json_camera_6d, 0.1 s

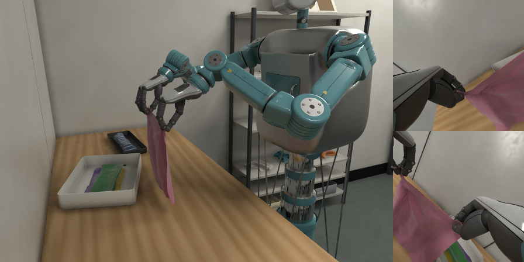R -167 -69 1064, -10 99 6, -83 -5 -56, 0, tips 17 45 121, 21 57 124, 4 55 123. L -83 -12 867, -22 94 26, 87 6 50, 0, tips 14 -46 122, 23 -57 125, 4 -49 122. Base. Camera 532, -2 -96 -29
{"right": {"position": [-0.167, -0.069, 1.064], "rotation": [0.553, 0.104, -0.827, -0.828, -0.047, -0.559], "gripper": 0.000, "thumb": [0.017, 0.045, 0.121], "index": [0.021, 0.057, 0.124], "middle": [0.004, 0.055, 0.123]}, "left": {"position": [-0.083, -0.012, 0.867], "rotation": [-0.449, -0.338, 0.827, 0.866, 0.064, 0.496], "gripper": 0.000, "thumb": [0.014, -0.046, 0.122], "index": [0.023, -0.057, 0.125], "middle": [0.004, -0.049, 0.122]}, "base": [0.000, 0.000, 0.000]}

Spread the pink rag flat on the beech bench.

{"right": {"position": [-0.178, -0.063, 1.060], "rotation": [0.534, 0.118, -0.837, -0.837, -0.067, -0.543], "gripper": 0.000, "thumb": [0.018, 0.060, 0.114], "index": [0.020, 0.043, 0.118], "middle": [0.005, 0.051, 0.121]}, "left": {"position": [-0.092, -0.006, 0.862], "rotation": [-0.447, -0.340, 0.828, 0.862, 0.083, 0.499], "gripper": 0.000, "thumb": [0.018, -0.063, 0.113], "index": [0.020, -0.040, 0.118], "middle": [0.005, -0.048, 0.121]}, "base": [0.000, 0.000, 0.000]}
